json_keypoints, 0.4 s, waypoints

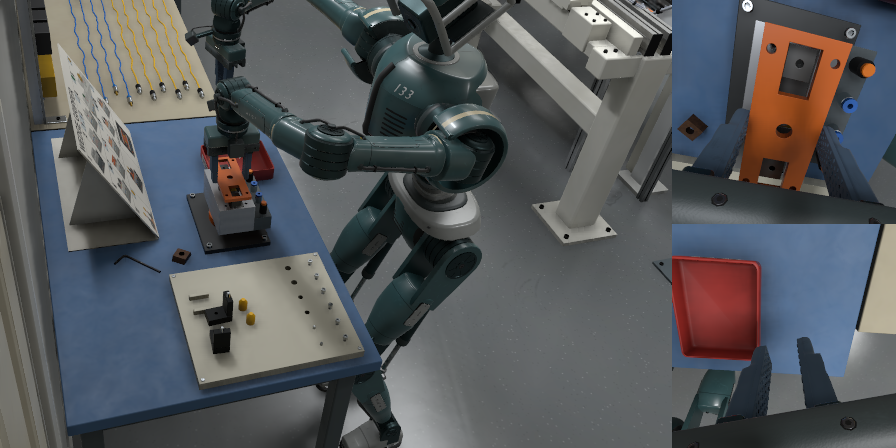R 392 -340 164, 1 0 -100, 29 -96 0, 24. L 449 -42 119, 0 0 -100, -100 0 0, 59. Base. Camera 821 1250 1155, -34 -68 -65, -93 34 13
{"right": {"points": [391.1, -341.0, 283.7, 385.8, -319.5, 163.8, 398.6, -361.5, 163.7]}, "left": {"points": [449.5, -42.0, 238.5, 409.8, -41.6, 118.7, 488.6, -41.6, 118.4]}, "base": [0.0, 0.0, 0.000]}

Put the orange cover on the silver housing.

{"right": {"points": [391.1, -341.2, 283.5, 385.8, -319.7, 163.6, 398.6, -361.7, 163.5]}, "left": {"points": [463.8, -42.5, 235.0, 417.5, -41.8, 119.1, 486.0, -41.7, 112.2]}, "base": [-0.1, -0.1, 0.000]}
